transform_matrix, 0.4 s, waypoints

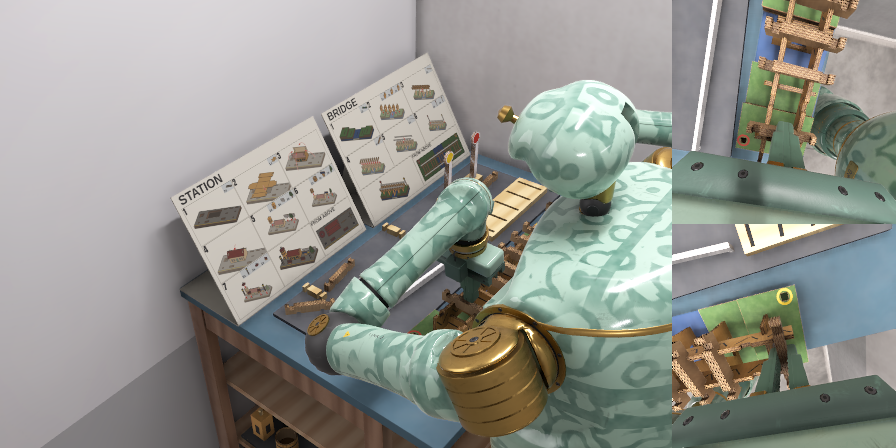R 300 -430 132, 0 0 -100, -4 -100 0, 11. L 311 -91 150, 0 -18 -98, -100 4 0, 0. Base. Camera -203 788 1037, 55 -59 -59, -75 -66 -5
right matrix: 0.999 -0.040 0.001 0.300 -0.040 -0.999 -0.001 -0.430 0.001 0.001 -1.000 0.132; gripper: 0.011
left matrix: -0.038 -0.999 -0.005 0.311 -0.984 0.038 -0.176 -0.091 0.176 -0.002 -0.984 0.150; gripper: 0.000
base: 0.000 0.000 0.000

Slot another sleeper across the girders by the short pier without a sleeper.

right matrix: 0.999 -0.040 0.008 0.296 -0.040 -0.999 0.003 -0.430 0.007 -0.003 -1.000 0.128; gripper: 0.008
left matrix: -0.037 -0.999 -0.005 0.312 -0.984 0.038 -0.176 -0.091 0.176 -0.001 -0.984 0.149
